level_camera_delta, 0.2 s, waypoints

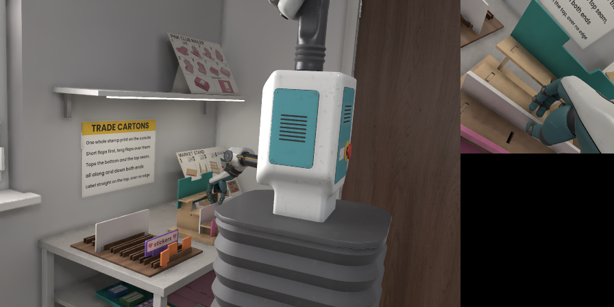R -26 447 1670, 2 100 5, -89 0 46, 15, tips 15 33 125, 24 64 125, 6 62 125, -10 40 66, -21 39 59. Base. Camera 575, 1 15 99, 100 -6 0

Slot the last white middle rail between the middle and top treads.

R500467500500500500499t500500500i499498500m499501500r500500500l500500500 B500500500
